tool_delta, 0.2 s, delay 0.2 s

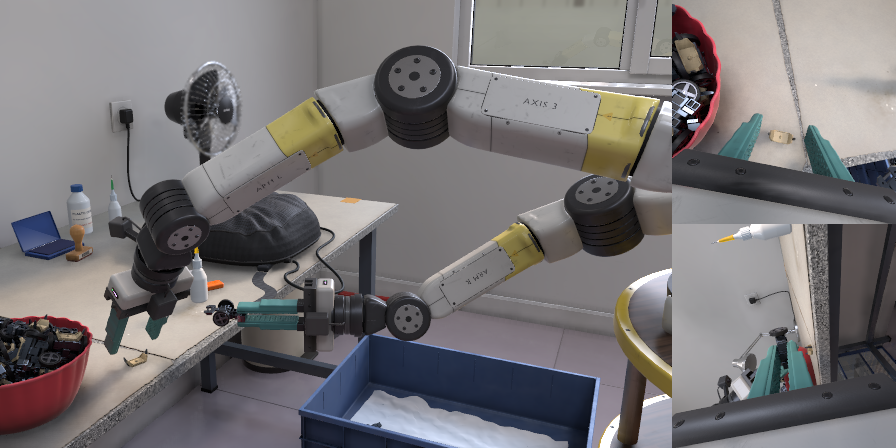R -146 455 999, -100 0 1, 0 100 -1, 12. L -310 461 932, -39 84 38, 70 0 72, 58. Camera 507, 0 29 96, 100 0 0

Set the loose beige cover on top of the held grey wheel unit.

R500500500500500500497 L491500517500500500500
